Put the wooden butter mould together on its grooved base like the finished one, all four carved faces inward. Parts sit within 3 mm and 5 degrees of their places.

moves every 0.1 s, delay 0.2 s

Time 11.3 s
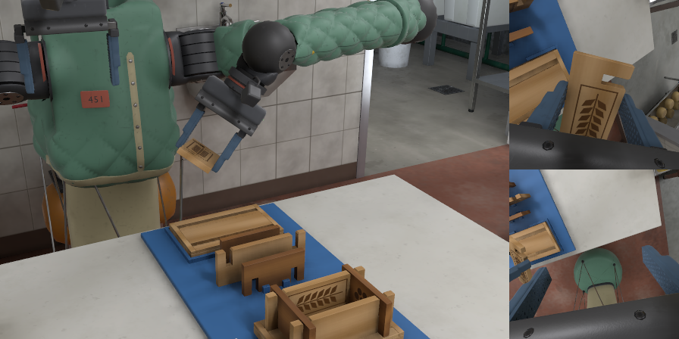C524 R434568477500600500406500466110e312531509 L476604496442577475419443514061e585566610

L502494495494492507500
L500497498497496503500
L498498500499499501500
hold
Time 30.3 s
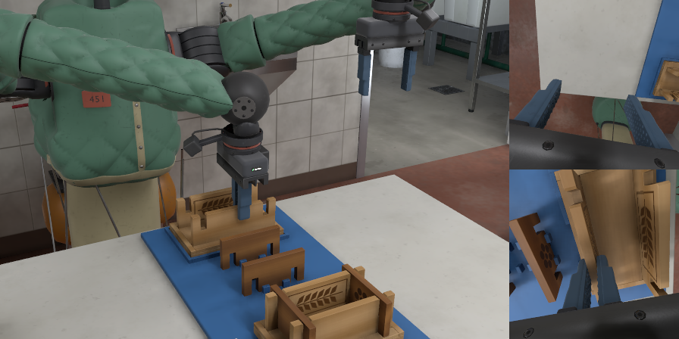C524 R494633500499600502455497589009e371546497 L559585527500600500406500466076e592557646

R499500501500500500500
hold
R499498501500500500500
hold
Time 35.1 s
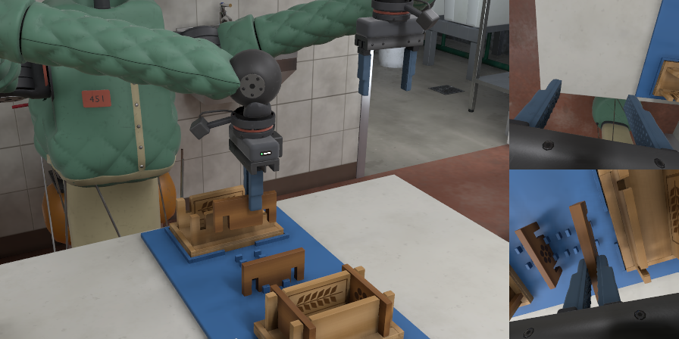C524 R499620486500600500470500595009e375543498 L559585527500600500406500466076e592557646

R473496512500545500500e488479510
R473498512500545500500e488480510
R473498512501544500500e489481511
R473499512501544500500e490480512
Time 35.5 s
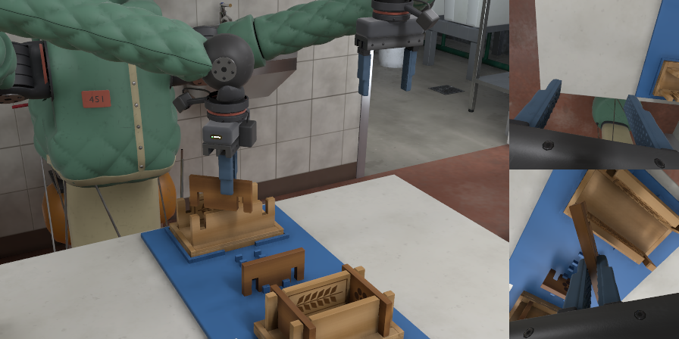C524 R488617491500600500533500594009e366532503 L559585527500600500406500466076e592557646

R476499510500539500500
R480499509500532501500
R487501506500521501500
R493503503500511500500
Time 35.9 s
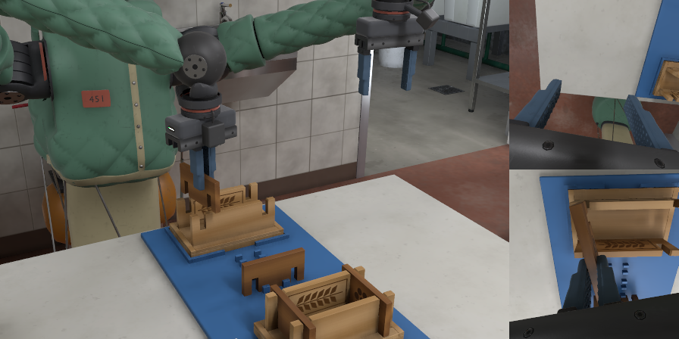C524 R478617495501600500582500558009e358521509 L559585527500600500406500466076e592557646

R497502501500505500500
R498500501500501500500
hold
hold
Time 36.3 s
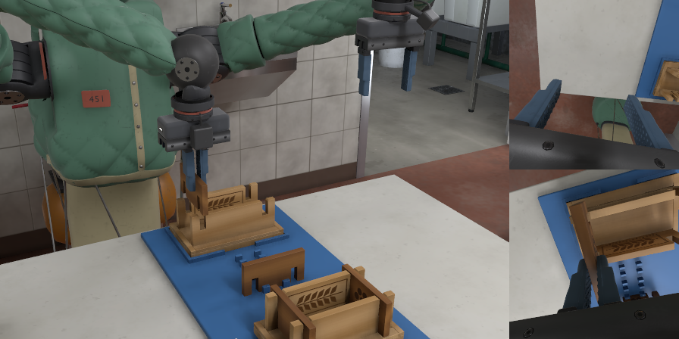C524 R475618496500600500590500544009e357518512 L559585527500600500406500466076e592558646

hold
hold
R499502500
R499506500
R498510500
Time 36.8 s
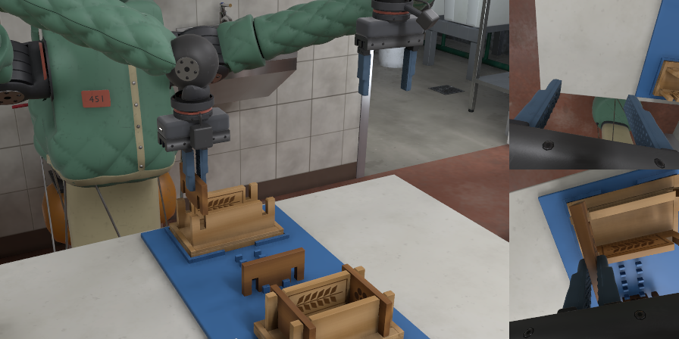C524 R475618496500600500590500545009e357518512 L559585527500600500406500466076e592557646

R498513501
R499513501
R499511501
R499508501
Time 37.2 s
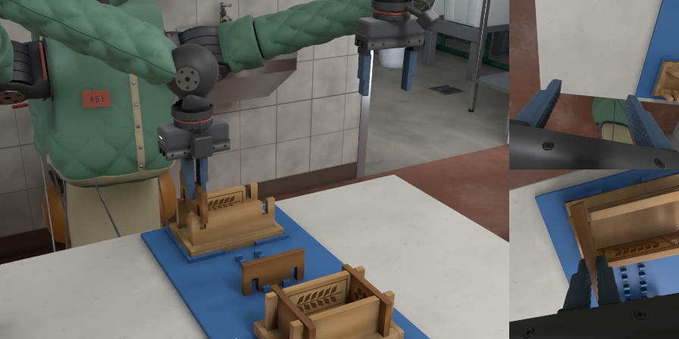C524 R475623496500600500590500545009e358520510 L559585527500600500406500466076e592558646

R499507501
R499509500
R498511500
R498510501e509509495
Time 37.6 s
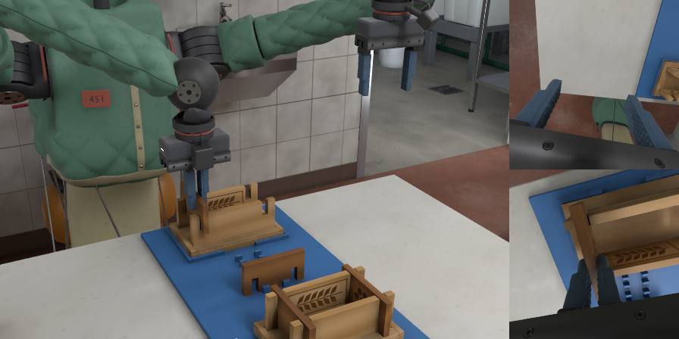C524 R475628496500600500589500545009e359522509 L559585527500600500406500466076e592557646

R499508501e509507496
R499505501e508508495
R499503501e507508495
Re506507496
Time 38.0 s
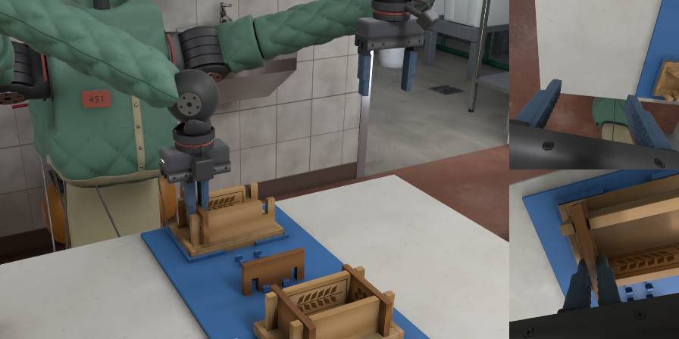C524 R475633496500600500590500545009e360523508 L559585527500600500406500466076e592558646

hold
hold
R499499500500500500521
hold
hold
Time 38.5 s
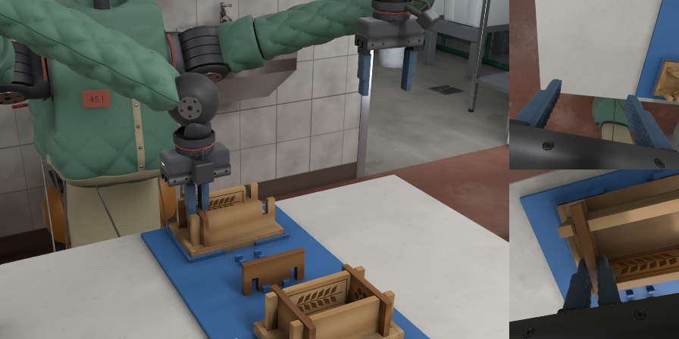C524 R475634496500600500590500545009e361523508 L559585527500600500406500466076e592558646

R498498501
R498494501
R499487501
R499478500
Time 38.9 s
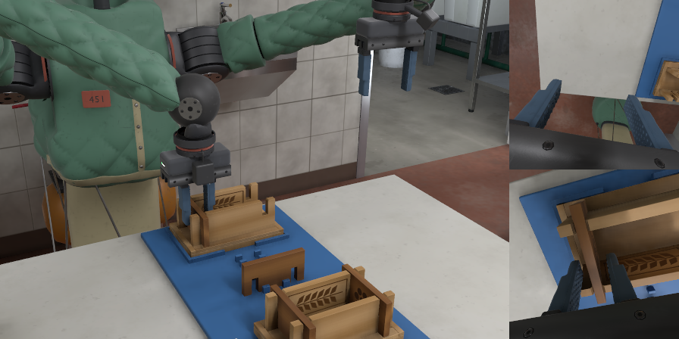C524 R475634496500600500590500545030e361523508 L559585527500600500406500466076e592558646

R499469499500501500500
R504469494500509500500e506493505
R512475486500520500500e518493507
R519485479501530500500e530497506
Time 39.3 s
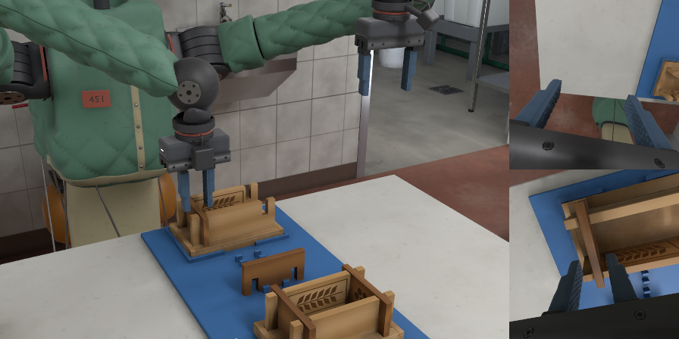C524 R475625496500600500590500544030e358521510 L559585527500600500406500466076e592558646

R524493473500538500500
R526496469500541500500
R526498469500542500500e537516495
R525498470499542500500e534524489
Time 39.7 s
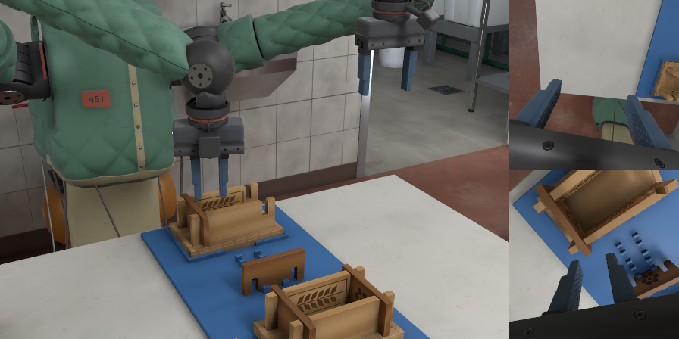C524 R484618487500600501600500503030e368516514 L559585527500600500406500465076e592558646

R525499469499543500500e534529488
R525501470499541500500e533532487
R523506473500538500500e533533488
R518513479500530500500e532528492
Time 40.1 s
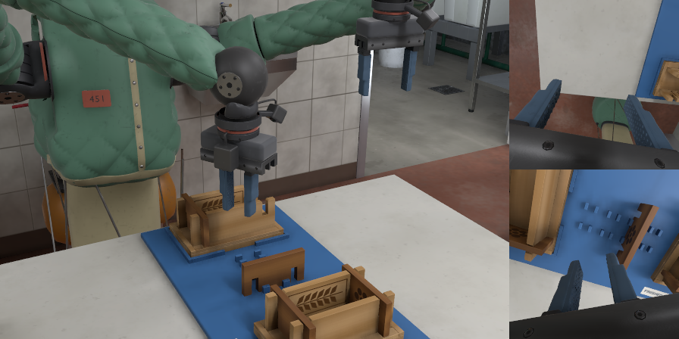C524 R496618473500600501581501442030e380523512 L559585527500600500406500466076e592557646

R512521487499520499500
R505521494499510499500
R500517498e510522491
R498509500e507520491
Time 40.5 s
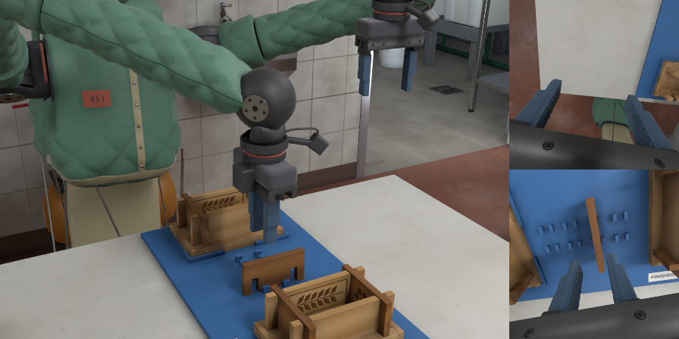C524 R504624464500600501548501412030e390531509 L559585527500600500406500466076e592557646

R498503501e507515494
Re508511497
hold
hold
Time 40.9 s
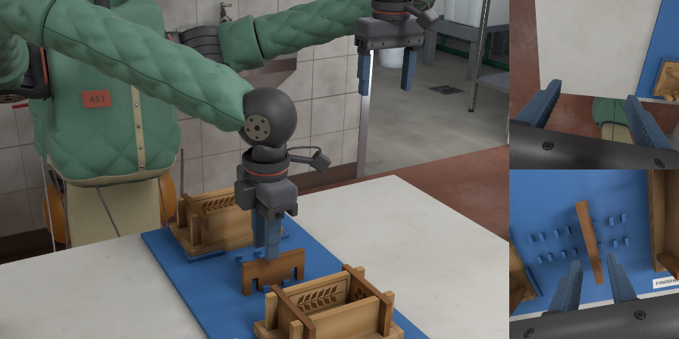C524 R505629463500600501545500411030e391535507 L559585527500600500406500466076e592557646

R499503500500501500500
R498509500
R498515501
R498517501499500500500
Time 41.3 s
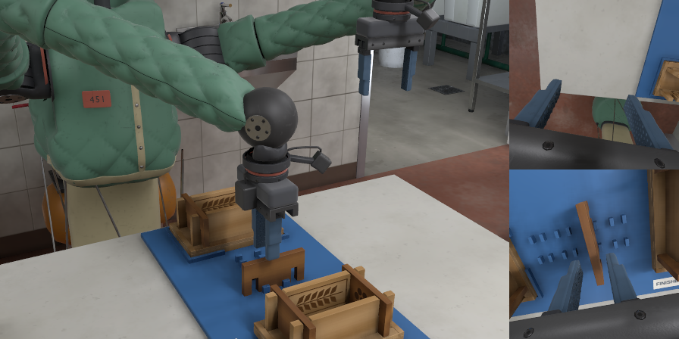C524 R505630463500600500545500411030e391535507 L559585527500600500406500465076e592557646

R499512501
R499506501500500500470
R499501501500500500500
hold
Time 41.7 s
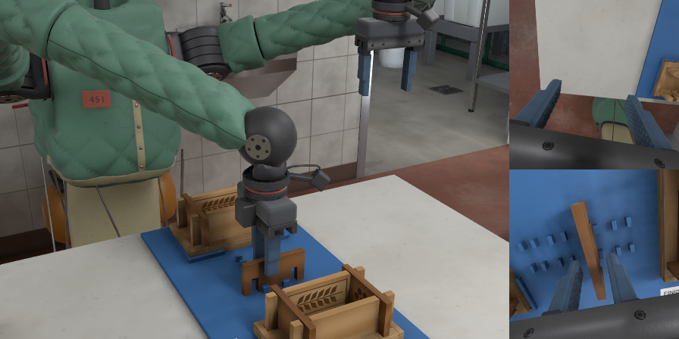C524 R505638463500600500545500411030e392538506 L559585527500600500406500466076e592557646

hold
hold
hold
R499497500
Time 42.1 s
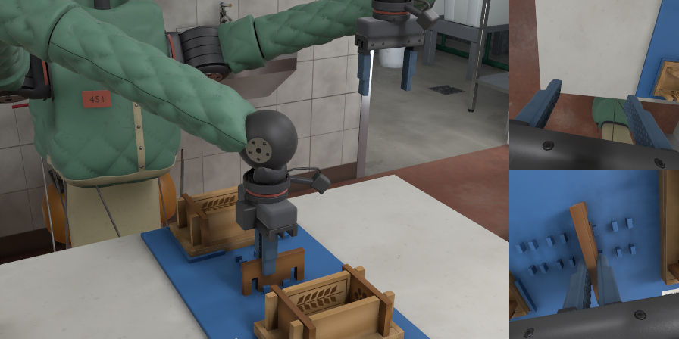C524 R505638463500600500545500411009e392538506 L559585527500600500406500466076e592557646

R499491500
R499482501
R498469505500497500500
R497460510500491500500
R497462522500479500500
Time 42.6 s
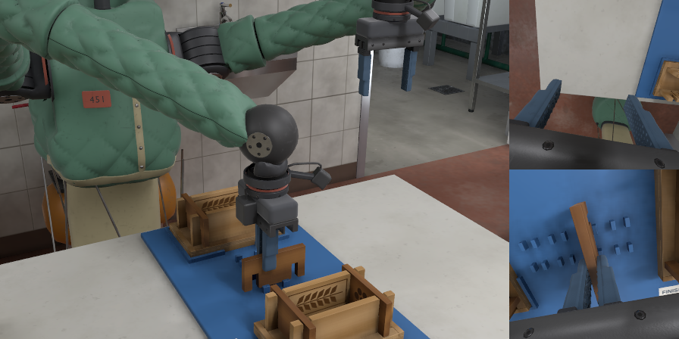C524 R505635463500600500545500411009e392537507 L559585527500600500406500466076e592557646

R497467535500467500500
R497480542500461500500
R496489544500458500500
R497495545501457500500
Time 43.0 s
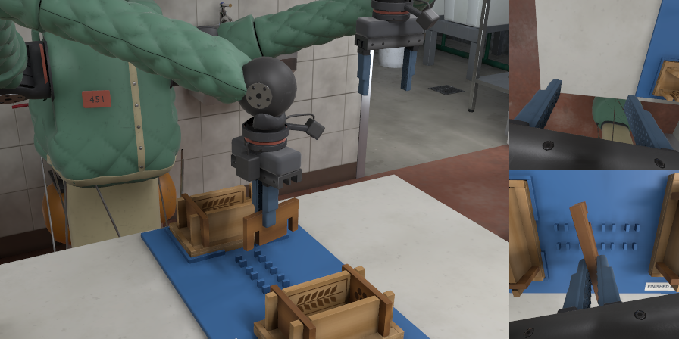C524 R504619472500600499570500429009e386530509 L559585527500600500406500466076e592557646

R497497545501457500500
R497499545501458500500e500509494
R496499544500459500500
R497499536500466500500
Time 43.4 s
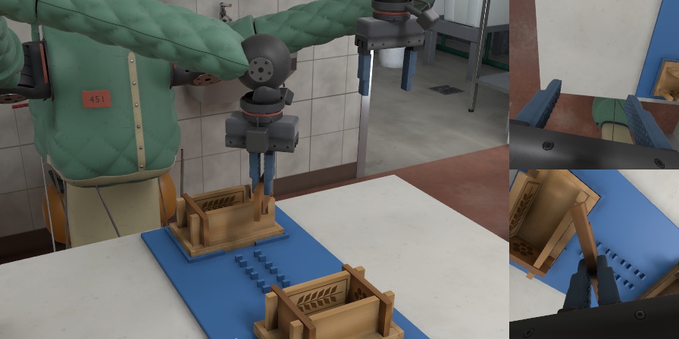C524 R503617494500600500600500494009e380530507 L559585527500600500406500466076e592557646

R497500528501473500500
R498502517501483500500
R498503509500491500500
hold
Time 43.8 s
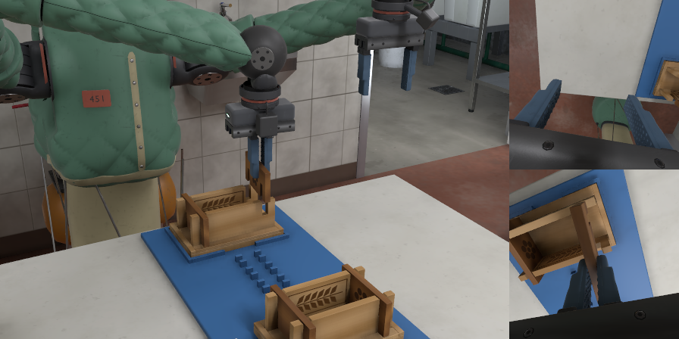C524 R502617508500600500592500540009e378532505 L559585527500600500406500466076e592557646

R499499502
hold
hold
R498502501
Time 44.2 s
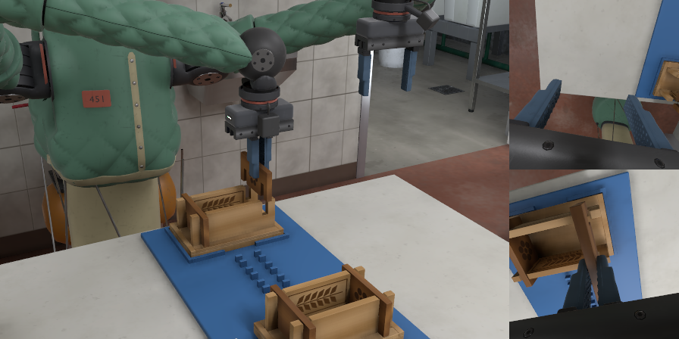C524 R502618510500600500589500545009e379532505 L559585527500600500406500466076e592557646

R498506502
R498510501
R499513501
R499513501
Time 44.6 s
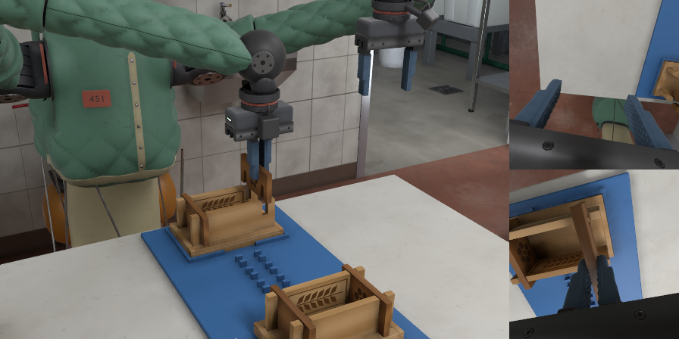C524 R502620510500600500590500545009e379533505 L559585527500600500406500466076e592557646

R499510501
R498508500
R498508500
R499509501
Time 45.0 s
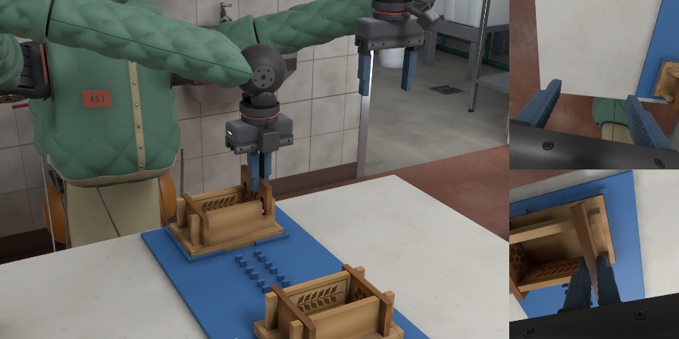C524 R502626510500600500590500545009e380535504 L559585527500600500406500466076e592557646

R499511501
R499510500
R499508500
R498505501
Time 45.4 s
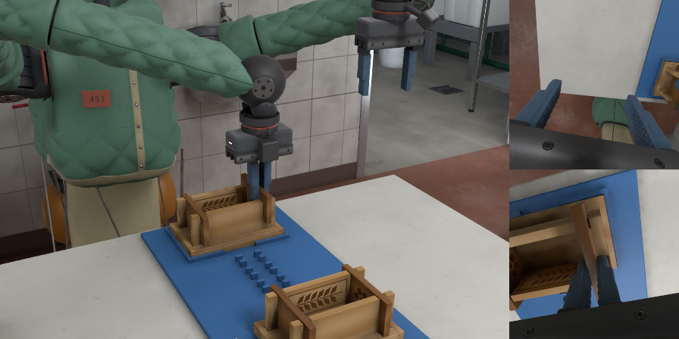C524 R502630510500600500590500545009e381537503 L559585527500600500406500466076e592557646

R498502501
hold
R499499501
hold
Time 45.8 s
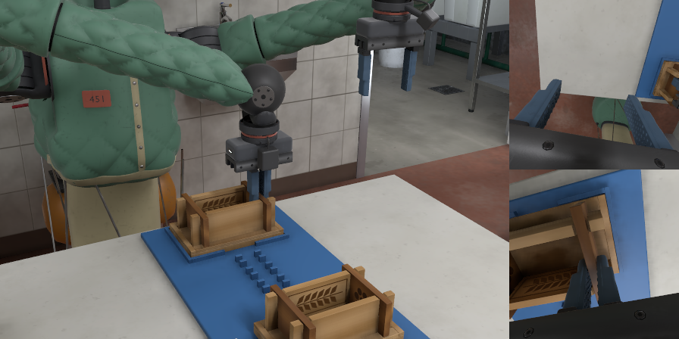C524 R502634510500600500590500545009e381539502 L559585527500600500406500466076e592557646

hold
R499499501501500500521
hold
hold
hold
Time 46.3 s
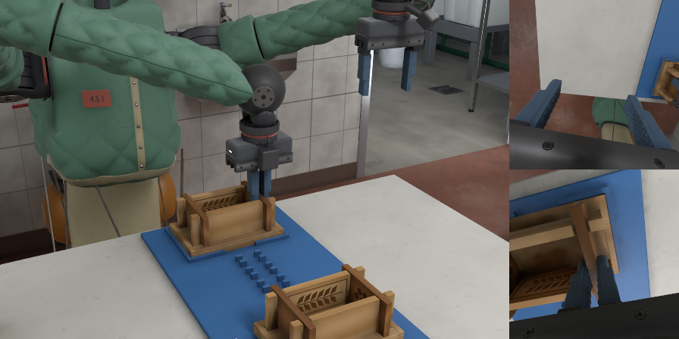C524 R502633510500600500590500544009e381539502 L559585527500600500406500466076e592557646

hold
hold
R498495501
R498490501e504499502
R499480500500500499510
